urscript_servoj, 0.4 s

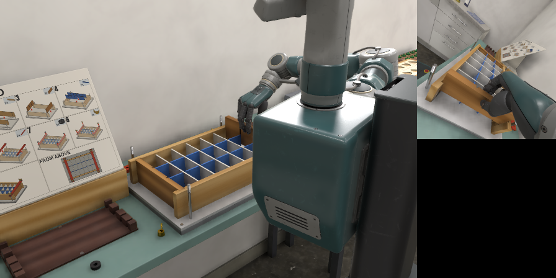R joints 93 81 -103 81 142 -76 -91, 462 -380 103, 5 21 -98, 17 96 22, 11, tips 14 37 124, 23 62 127, 5 62 127, -10 40 66, -22 39 60. Torso joints 649. Base. Camera -253 630 660, 60 -67 -43, -76 -65 -3
servoj([1.6294, 1.4149, -1.8025, 1.4128, 2.4867, -1.3218, -1.5966])
rq_move(227)
set_thumb([0.014, 0.037, 0.124])
set_index([0.023, 0.062, 0.127])
set_middle([0.005, 0.062, 0.127])
set_ring([-0.010, 0.040, 0.066])
set_little([-0.022, 0.039, 0.060])
set_torso([0.649])
set_base([0.000, 0.000, 0.0000])

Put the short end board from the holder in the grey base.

servoj([1.5657, 1.3977, -1.8128, 1.3898, 2.5101, -1.2802, -1.6606])
rq_move(255)
set_thumb([0.017, 0.057, 0.115])
set_index([0.022, 0.051, 0.124])
set_middle([0.005, 0.051, 0.122])
set_ring([-0.010, 0.040, 0.067])
set_little([-0.021, 0.039, 0.060])
set_base([0.000, 0.000, -0.0001])
